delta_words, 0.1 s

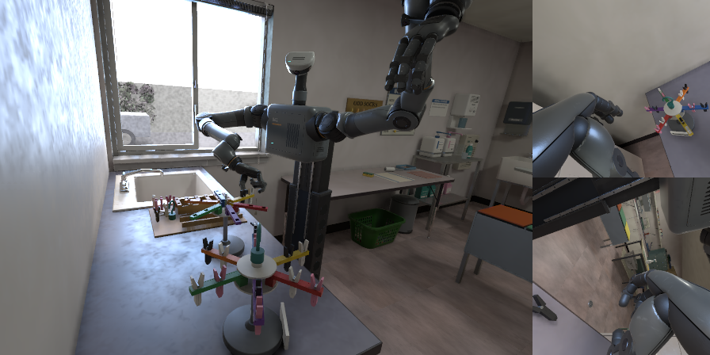R -24 372 1025, 24 80 -55, 96 -13 24, 19, tips 17 21 107, 26 71 109, 6 44 75, -13 40 67. L 281 -45 554, 0 100 0, 73 0 68, 96, tips 17 13 122, 29 -106 123, 6 -107 125, -18 -107 121. Base. Camera 535, 2 28 96, 100 -6 0

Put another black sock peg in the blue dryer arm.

R right 5 down 57 away 20 tipnear 3 tipright 1 open 1t500500501i500500500m500500500r500500500 L down 1 near 1 B500500500
